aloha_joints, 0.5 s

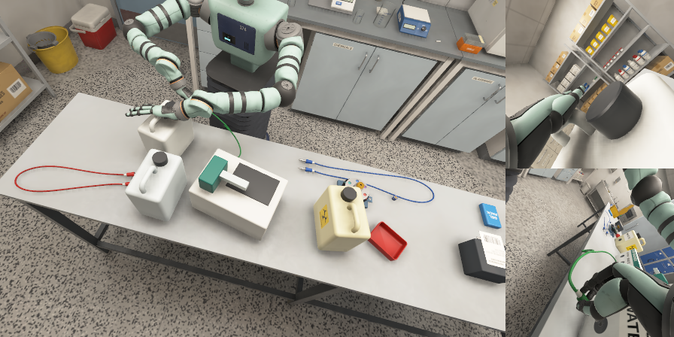R joints 77 41 -61 101 101 -68 -6, 475 19 59, 22 1 -98, -5 100 0, 9, tips 13 27 104, 20 49 106, 5 49 105. L joints 84 43 -63 73 109 -35 -9, 653 7 153, 27 -39 -88, -49 73 -47, 24, tips 44 -88 62, 23 -121 81, 4 -129 86. Torso joints 238. Base. Camera 1040 527 853, -50 -18 -85, -48 87 11
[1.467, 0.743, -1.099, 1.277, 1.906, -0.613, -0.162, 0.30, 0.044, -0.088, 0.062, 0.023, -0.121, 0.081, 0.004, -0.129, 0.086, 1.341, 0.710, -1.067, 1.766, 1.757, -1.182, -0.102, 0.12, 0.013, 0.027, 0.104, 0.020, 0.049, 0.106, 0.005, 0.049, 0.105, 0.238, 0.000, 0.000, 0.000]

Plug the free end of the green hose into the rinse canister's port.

[1.436, 0.717, -1.072, 1.235, 1.949, -0.629, -0.228, 0.30, 0.043, -0.088, 0.063, 0.023, -0.121, 0.081, 0.003, -0.129, 0.085, 1.340, 0.704, -1.064, 1.746, 1.769, -1.183, -0.127, 0.00, 0.015, 0.040, 0.100, 0.018, 0.040, 0.104, 0.005, 0.043, 0.103, 0.237, 0.000, 0.000, 0.000]
